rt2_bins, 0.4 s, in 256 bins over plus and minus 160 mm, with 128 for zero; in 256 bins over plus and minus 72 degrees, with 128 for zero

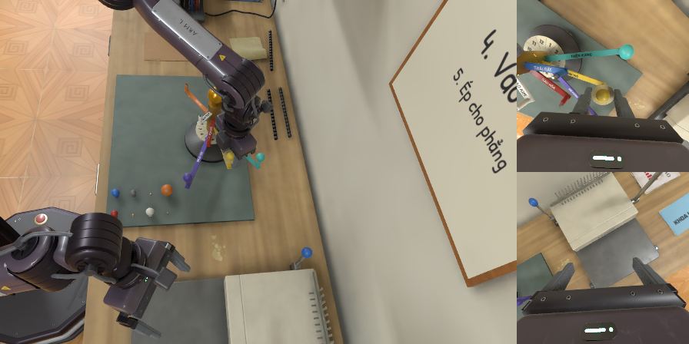R 597 -125 281, 47 -5 -88, -10 -99 0, 110. L 619 274 162, 0 0 -100, 74 -68 0, 41. Base. Camera 672 -252 984, 3 52 -85, 96 22 16

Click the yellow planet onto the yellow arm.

0 128 128 128 128 128 128 0 128 128 131 128 128 128 135 128 128 128
